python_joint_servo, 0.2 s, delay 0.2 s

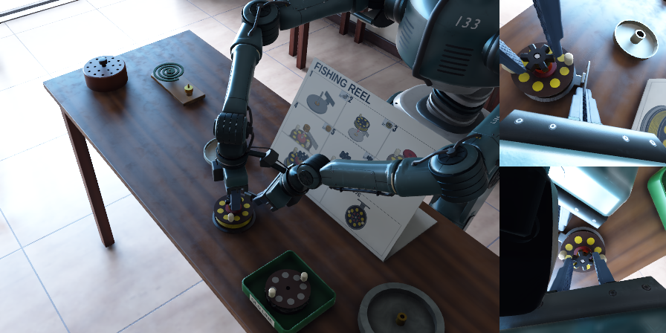R joints 83 19 -103 63 -89 74 70, 564 -126 70, 0 0 -100, 43 90 0, 37. L joints 76 8 -113 77 -109 24 -168, 488 -122 21, 23 -59 -77, -93 -36 0, 3. Torso joints 449. Base. Camera 1029 544 949, -44 -57 -69, -80 60 0
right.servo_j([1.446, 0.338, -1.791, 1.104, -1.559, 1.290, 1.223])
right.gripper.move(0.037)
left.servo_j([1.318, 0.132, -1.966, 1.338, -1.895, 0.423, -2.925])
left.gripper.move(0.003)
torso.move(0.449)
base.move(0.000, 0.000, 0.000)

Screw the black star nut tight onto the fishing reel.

right.servo_j([1.465, 0.345, -1.823, 1.126, -1.542, 1.261, 2.139])
right.gripper.move(0.000)
left.servo_j([1.320, 0.133, -1.966, 1.339, -1.885, 0.422, -2.932])
left.gripper.move(0.000)
torso.move(0.448)
